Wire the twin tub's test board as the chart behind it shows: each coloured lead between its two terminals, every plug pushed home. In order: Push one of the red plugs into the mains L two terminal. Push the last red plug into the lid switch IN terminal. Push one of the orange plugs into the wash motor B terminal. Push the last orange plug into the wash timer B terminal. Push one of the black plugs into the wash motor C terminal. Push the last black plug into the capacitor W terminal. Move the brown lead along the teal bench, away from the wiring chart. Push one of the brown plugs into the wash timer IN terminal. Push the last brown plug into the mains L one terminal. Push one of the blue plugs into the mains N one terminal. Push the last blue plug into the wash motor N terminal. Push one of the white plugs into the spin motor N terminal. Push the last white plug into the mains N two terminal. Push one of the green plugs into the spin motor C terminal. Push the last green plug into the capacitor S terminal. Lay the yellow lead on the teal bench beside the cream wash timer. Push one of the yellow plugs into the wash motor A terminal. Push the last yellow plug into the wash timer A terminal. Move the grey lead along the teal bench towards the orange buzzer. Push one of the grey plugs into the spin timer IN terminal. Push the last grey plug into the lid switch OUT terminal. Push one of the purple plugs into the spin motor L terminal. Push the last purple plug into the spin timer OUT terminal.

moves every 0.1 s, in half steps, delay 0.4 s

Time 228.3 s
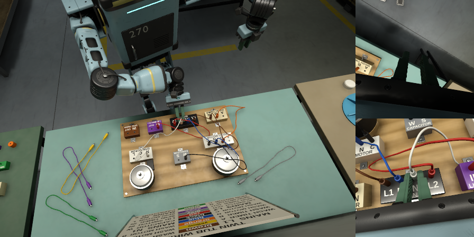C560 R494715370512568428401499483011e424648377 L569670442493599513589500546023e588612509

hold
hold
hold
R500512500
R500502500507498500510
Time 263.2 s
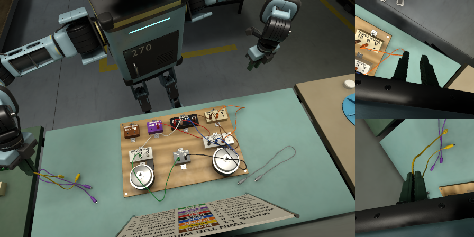C560 R370659300495590457513543589003e329632382 L574670411493599513589500545023e594612478

R492426470486504504500e515472482
R493446476492502502500e515478482
R497458483e511482487
R499478491498500501500e507488492
hold
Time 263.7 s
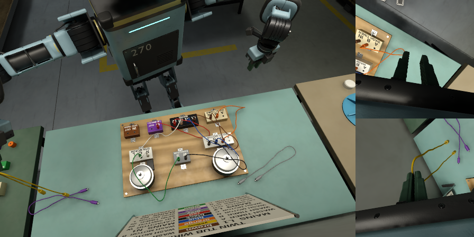C560 R369629292486578439517563576003e333625376 L574670410493599513589500545023e594611478

hold
hold
hold
hold
hold
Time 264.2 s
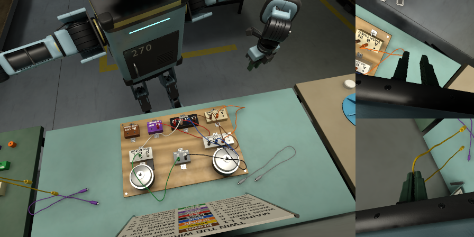C560 R368620288484575436517566573003e336621373 L574670410493599513589500545023e594612478

hold
hold
hold
hold
hold
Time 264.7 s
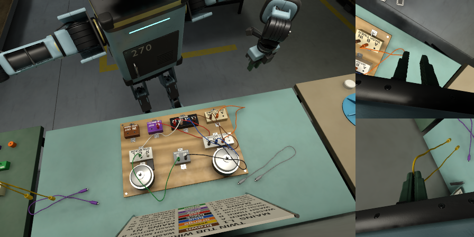C560 R368620288484575436517566573003e336621374 L574670410493599513589500545023e594612478

hold
hold
hold
hold
hold
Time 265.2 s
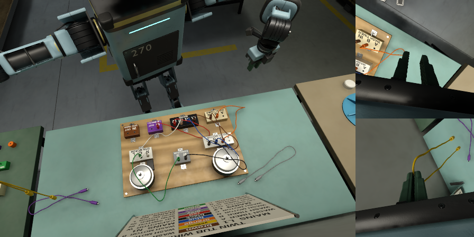C560 R368621288484575436517566573003e336621374 L574670411493599514589500545023e594612478

hold
hold
hold
hold
hold
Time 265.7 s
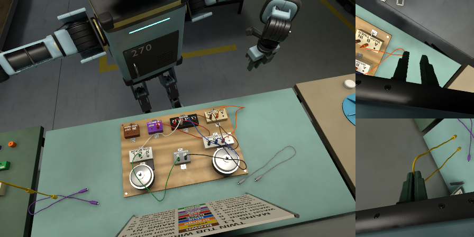C560 R368621288484575436517566573003e336621374 L574670410493599514589500545023e594612478

hold
hold
hold
hold
hold
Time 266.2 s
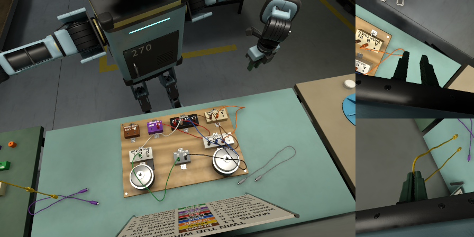C560 R368621288484575436517566573003e336621374 L574670411493599514589500545023e594612478

hold
B501501501
B502504503
B504509506
B507514510
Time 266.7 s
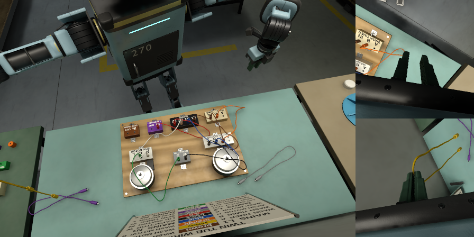C560 R368621288484575436517566573003e336621374 L574670411493599514589500545023e594612478

B510519514
B512523517
B513527519
B514531522
B516533524
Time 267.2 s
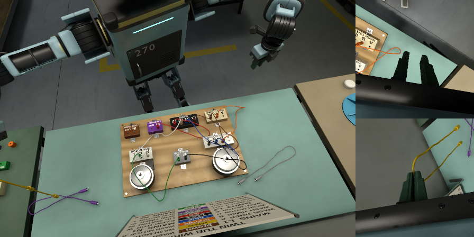C560 R377621287486575435516566573003e341621372 L579670413493599513588500547023e597612481

B517536526
R502500499 B518537527
B518538527
B518538527
B518537527
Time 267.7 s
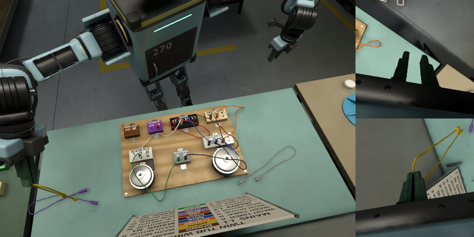C560 R408620282491575435510566574003e364621364 L600670424492599513584500554023e612612492

B518536526
B517534525
B515532522
B513529520
B512525518
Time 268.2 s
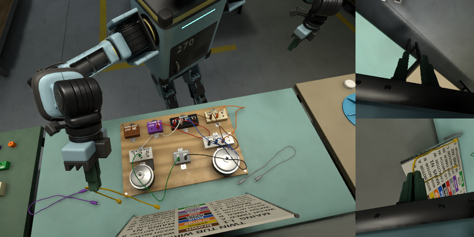C560 R449620279497575434502566575003e397621356 L625670440490599512578500562023e630612508

B510520515
B508515511
B505510508
B503506504
hold
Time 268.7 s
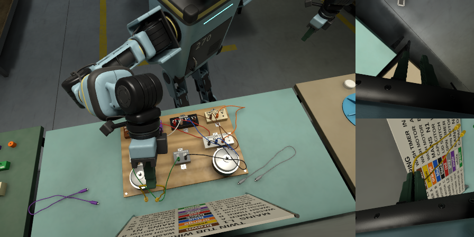C560 R480620280502575434496566575003e423621352 L644670454489599511573501568023e643612523

hold
hold
hold
hold
hold
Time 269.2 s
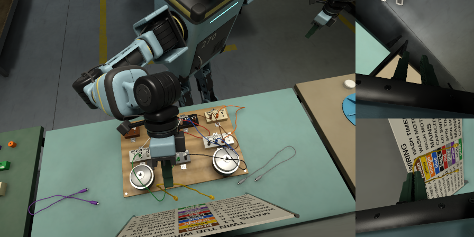C560 R488620280504575434495566575003e432621351 L648670457489599511572500569023e647612528

hold
hold
hold
R522500510501494506500
R549500520503488512500
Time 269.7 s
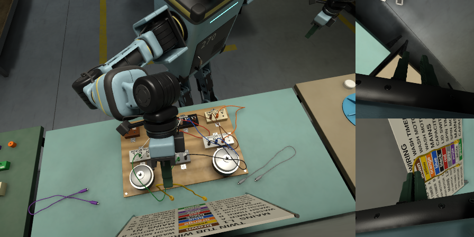C560 R488621280504575434495566575003e431621351 L648670457489599511572500569023e647612528

R575500530504480519500
R591500537507474524500
R604500544508468530500
R613500547510462533500e579448477
R617500550511456535500
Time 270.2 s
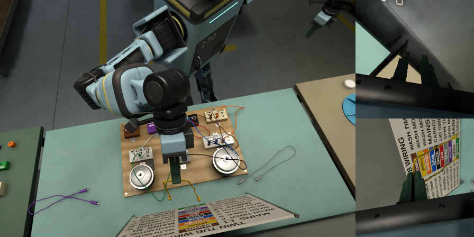C560 R494621283503576435486565575003e434619350 L648670457489599511572500569023e647612528

R617498550512452537500
R619500549513450539500
R620500548513448539500
R616500548515444538500
R614502549515442538500e611458516
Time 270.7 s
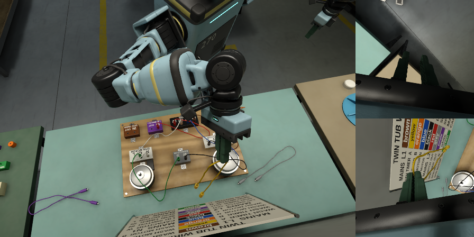C560 R524621295501582443444548568002e453608344 L648670457489599511572500569023e647612528

R613500547516442535500e609454529
R611500547516440532500e609470532
R606510547517440529500
R602526545517438529500
R595548544517436529500
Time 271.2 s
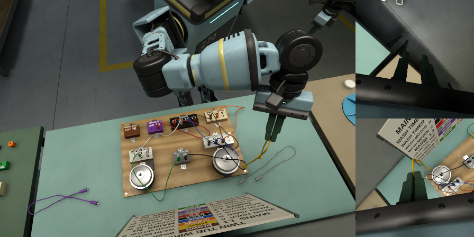C560 R555621308496589454406512532002e482598344 L648670457489599511572500569023e647612528

R581566541518436527500
R555588531520438526500
R529606522520436523500
R509618523522436522500
R498616532521436520500
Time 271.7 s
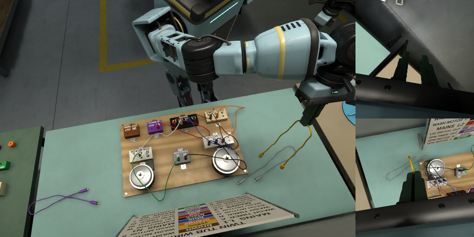C560 R582628320492594466404483476002e511596353 L648670457489599511572500569023e647612528

R490612550522436517500
R487604570523436516500
R484590588522438515500
R483578602521442513500e491530489
R482570608521446509500
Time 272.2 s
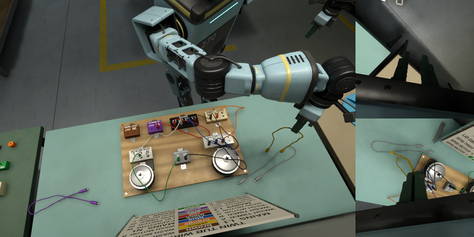C560 R588654327488597478435476428002e518609350 L648670457489599511572500569023e647612528

R479566612521448509500
R481564611520454507500
R481568611517460506500
R483572605511476503500
R484576600
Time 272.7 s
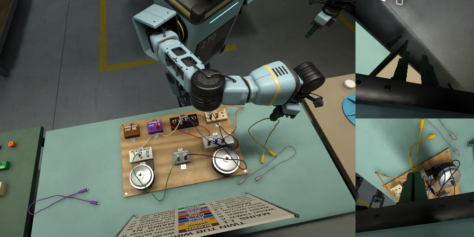C560 R583680354485598491492490401002e516620346 L648670457489599511572500569023e647612528

R484586592501498502500
R487590584e530560520
R488588574
R490582562
R491574549
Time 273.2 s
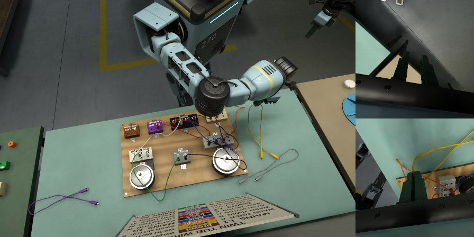C560 R578699382483599497517500401003e520630347 L648670457489599511572500569023e647612528

R494564538
R496550525
R496538516
R498522508
hold
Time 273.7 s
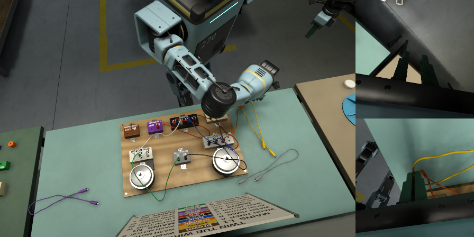C560 R575721399483598497517500401003e528645353 L648670457489599511572500569023e647612528

hold
hold
hold
R500500500500500500516
hold
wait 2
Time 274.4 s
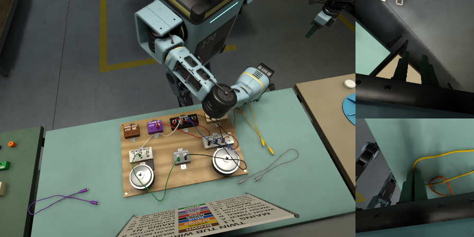C560 R575728403483598497517500401003e529650356 L648670457489599511572500569023e647612528

R502494499
R504472500
R507444500500500500504 L498502497
R501414495499504498500 L488508475
R493394488498508497500 L476516447
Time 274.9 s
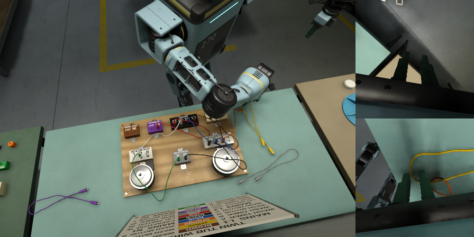C560 R575728403483598497517500401019e529650356 L648670457489599511572500569023e647612528

R484382477497516495500 L462522418494502497500
R475384468494526494500 L451530396488506495500e506484415
R461398453492532491500 L446534388484508493500
R449414437493536488500e415440457 L447534385482510492500
R438436421495540487500 L445534382479512491500
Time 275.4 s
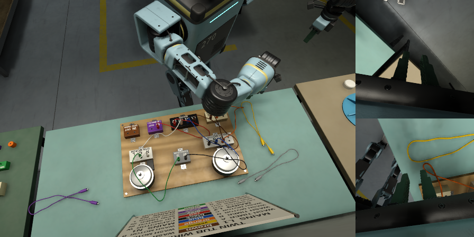C560 R575707401485599497513498401023e528641353 L645673450489599510572500569023e648611522

R430454411495542487500 L445534382477512488500
R425468407495544487500 L445534382476512486500e481504404
R424472405495544487500 L445534382476512486500e474502404
R426472404496542486500 L445534382476512486500e469510403
R424476405496540486500 L445536382476512486500e464520403
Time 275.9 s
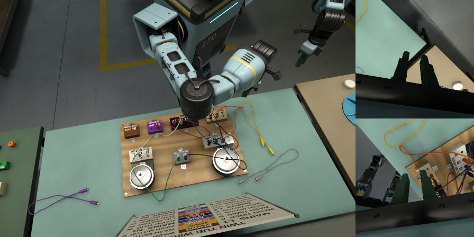C560 R562684385494600494479493402023e508625342 L631682419497600496578505562023e649609497

R427474406497536488500 L448532382476512486500e457522407
R429474410500534488500 L448534382478512485500e450524406
R437478419498528489500 L448534382478510485500e444530408
R445482430498520492500 L446536383479510484500e436536410
R460484447500512496500 L450536386479510484500e428542417
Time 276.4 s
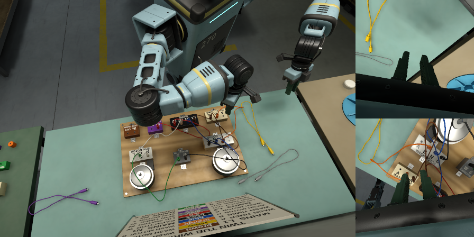C560 R542677359505599491443495418023e470624337 L616691387508597475585506552023e642612471

R471488462 L452542389482508485500e422550422
R484494481 L459546406486506487500e428554436
L466550422488506491500e435556448
L479540445
L486532464
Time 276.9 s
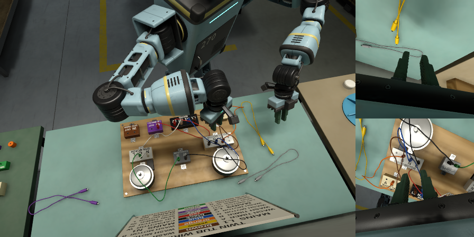C560 R527671340511599489428500431023e446626343 L602701357518589457590502543023e625621446

L493520481
L498506492499500498500
L502498499
R500500500
hold
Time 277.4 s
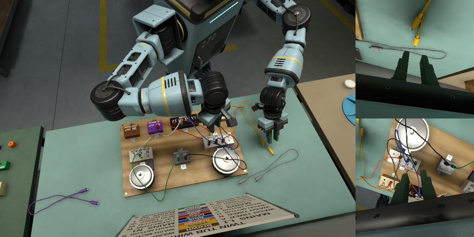C560 R526671339510599489428500431023e444626344 L595712341521585451592500540023e610634434

hold
L507518492494500497500
L512538481485498495500
L513552479482498492500e493558500
L514550476479498491500e494568506
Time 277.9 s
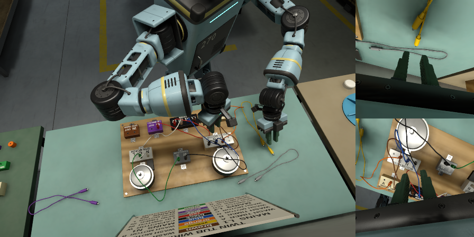C560 R526671339510599489428500431023e444626344 L595712340521585451592500540023e609635433

L510550485484498493500e492564507
L505542493491500496500e489546504
L501530497
L502520499
L500514500
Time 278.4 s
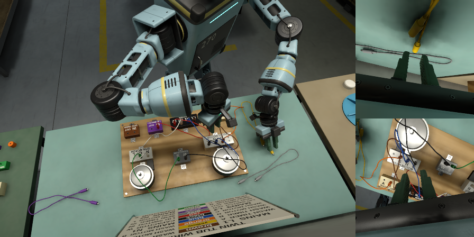C560 R526671339510599489428500431023e444626344 L598723335527576440591500541023e607646433

hold
L500514500503500501477
hold
R501500497
hold
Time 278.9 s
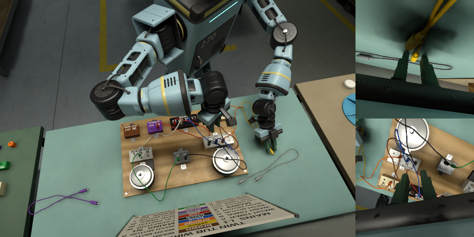C560 R526671339510599489428500431023e444626344 L599727335528573438591500541023e605652434

hold
hold
L497486502
L491454505501498506500
L489416504495486526500
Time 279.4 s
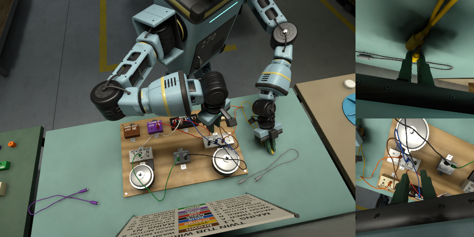C560 R526671339510599489428500431023e444626344 L598727335528573438591500541012e605652434

L486402508492474546500e552448521
L483406507492468558500e549458525
L482414506492466562500e543472526
L481424507496466565500
L474432511500466563500
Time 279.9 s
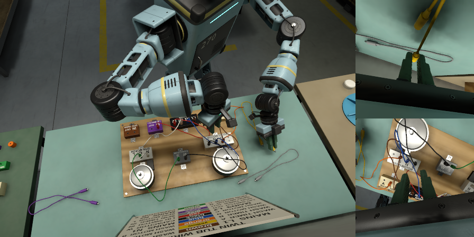C560 R526671339510599489428500431023e444626344 L596715336522575438588512547012e610647435

L462444515504464562500
L454452517507464560500
L447466520511466563500e513510511
L441478523513466562500
L436490526516466560500
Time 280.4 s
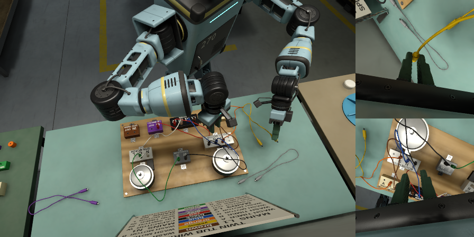C560 R526671339510599489428500431023e444626344 L590694338498579438549555568012e621640442

L434496527519466561500
L434504527523468559500
L433508528526468557500e494536506
L428518528529468557500e490538503
L428526528529472555500
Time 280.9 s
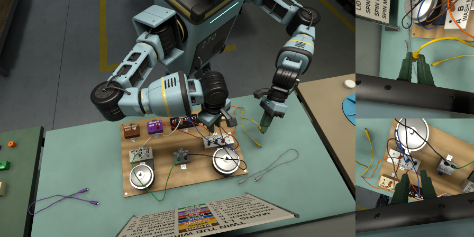C560 R526671339510599489428500431023e444626344 L574687344473577442490557581012e624644445

L433538528531476549500
L443540522525480539500
L454542517517488525500
L467536515509494511500
L483520507
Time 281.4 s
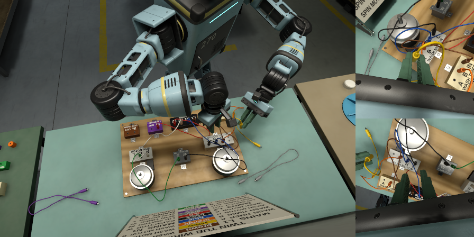C560 R526671339510599489428500431023e444626344 L556692352449570450444518581012e622656446

hold
L502502499
hold
hold
hold
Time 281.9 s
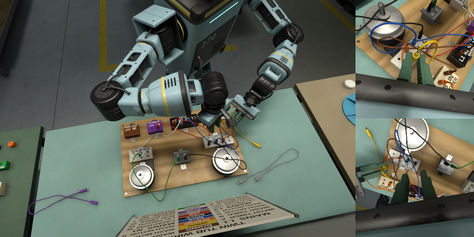C560 R526671339510599489428500431023e444626344 L547701355443567452436500577012e618665447

L510508481
L520518463498500501500
L520534463
L513546474
L506544487e485516497
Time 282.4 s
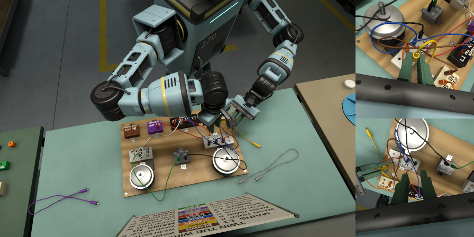C560 R526671339510599489428500431023e444626344 L547701355443567452436501577012e618665447

L502536496e491512501
L502526499e494510501
L500518500e494508501
L500512500e497506502
L500508500e498504501
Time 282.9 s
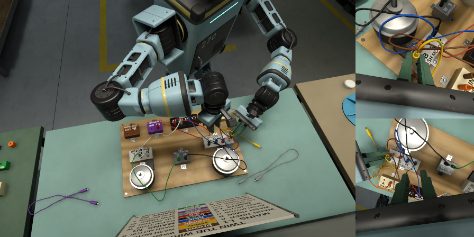C560 R526671339510599489428500431023e444626344 L551710348442566452436501577012e613669445

Le498502501
hold
hold
hold
hold
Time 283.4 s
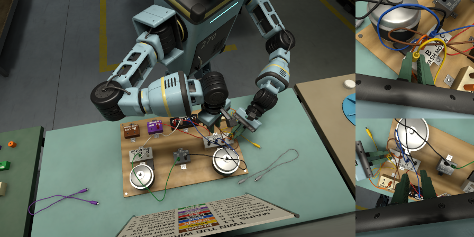C560 R526671339510599489428500431023e444626344 L551714348442566452436501577012e611671445

hold
L498502501
L496500505
L489500509
L488500512
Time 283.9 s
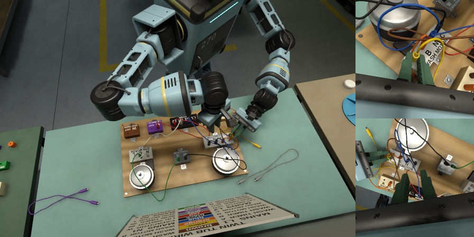C560 R526671339510599489428500431023e444626344 L551714348442566452436501577012e611671445

L490500511
L495498503
L500494493
L504492484
L506496478
